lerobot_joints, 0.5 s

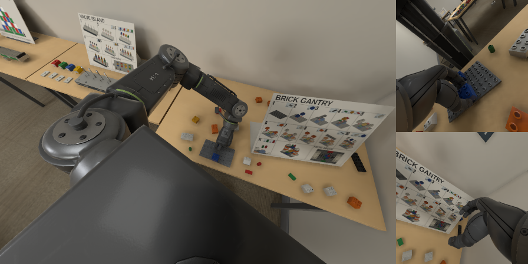R joints 134 71 -127 113 85 -58 34, 513 -309 1125, 0 0 -100, 99 17 0, 54, tips 13 6 105, 20 72 105, 6 73 105, -9 34 55, -18 33 50. L joints 78 29 -117 89 118 -71 -119, 374 113 818, -1 0 -100, 97 23 -1, 26, tips 13 -18 104, 20 -57 105, 5 -57 105, -9 -35 47, -18 -35 43. Torso joints 765. Base. Camera 106 39 1416, 38 29 -88, 61 -79 0
{"right_j1.pos": 134.1, "right_j2.pos": 71.3, "right_j3.pos": -126.8, "right_j4.pos": 113.4, "right_j5.pos": 84.6, "right_j6.pos": -57.8, "right_j7.pos": 33.5, "right_grip.pos": 67, "right_thumb_x.pos": 13.1, "right_thumb_y.pos": 5.7, "right_thumb_z.pos": 104.6, "right_index_x.pos": 19.6, "right_index_y.pos": 72.1, "right_index_z.pos": 104.9, "right_middle_x.pos": 5.6, "right_middle_y.pos": 73.0, "right_middle_z.pos": 105.2, "right_ring_x.pos": -8.8, "right_ring_y.pos": 34.2, "right_ring_z.pos": 55.2, "right_little_x.pos": -17.7, "right_little_y.pos": 33.1, "right_little_z.pos": 49.8, "left_j1.pos": 78.4, "left_j2.pos": 28.6, "left_j3.pos": -116.8, "left_j4.pos": 88.6, "left_j5.pos": 117.9, "left_j6.pos": -71.2, "left_j7.pos": -118.7, "left_grip.pos": 33, "left_thumb_x.pos": 12.9, "left_thumb_y.pos": -18.4, "left_thumb_z.pos": 104.4, "left_index_x.pos": 19.6, "left_index_y.pos": -57.3, "left_index_z.pos": 105.2, "left_middle_x.pos": 4.8, "left_middle_y.pos": -57.1, "left_middle_z.pos": 104.9, "left_ring_x.pos": -8.5, "left_ring_y.pos": -35.5, "left_ring_z.pos": 47.2, "left_little_x.pos": -18.3, "left_little_y.pos": -35.1, "left_little_z.pos": 42.6, "t1.pos": 764.7, "forward.pos": 0.0, "left.pos": 0.0, "turn_left.pos": 0.0}

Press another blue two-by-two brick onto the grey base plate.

{"right_j1.pos": 134.1, "right_j2.pos": 71.3, "right_j3.pos": -126.8, "right_j4.pos": 113.4, "right_j5.pos": 84.6, "right_j6.pos": -57.8, "right_j7.pos": 33.5, "right_grip.pos": 68, "right_thumb_x.pos": 13.2, "right_thumb_y.pos": 4.9, "right_thumb_z.pos": 104.5, "right_index_x.pos": 19.6, "right_index_y.pos": 72.2, "right_index_z.pos": 104.9, "right_middle_x.pos": 5.6, "right_middle_y.pos": 73.2, "right_middle_z.pos": 105.1, "right_ring_x.pos": -8.8, "right_ring_y.pos": 34.2, "right_ring_z.pos": 55.1, "right_little_x.pos": -17.4, "right_little_y.pos": 33.2, "right_little_z.pos": 49.9, "left_j1.pos": 77.2, "left_j2.pos": 27.0, "left_j3.pos": -117.1, "left_j4.pos": 86.8, "left_j5.pos": 116.9, "left_j6.pos": -70.8, "left_j7.pos": -118.5, "left_grip.pos": 14, "left_thumb_x.pos": 14.9, "left_thumb_y.pos": -39.9, "left_thumb_z.pos": 98.3, "left_index_x.pos": 19.1, "left_index_y.pos": -46.8, "left_index_z.pos": 102.2, "left_middle_x.pos": 4.8, "left_middle_y.pos": -48.1, "left_middle_z.pos": 101.9, "left_ring_x.pos": -8.5, "left_ring_y.pos": -36.5, "left_ring_z.pos": 46.3, "left_little_x.pos": -18.0, "left_little_y.pos": -35.1, "left_little_z.pos": 42.4, "t1.pos": 764.7, "forward.pos": 0.1, "left.pos": 0.0, "turn_left.pos": 0.0}
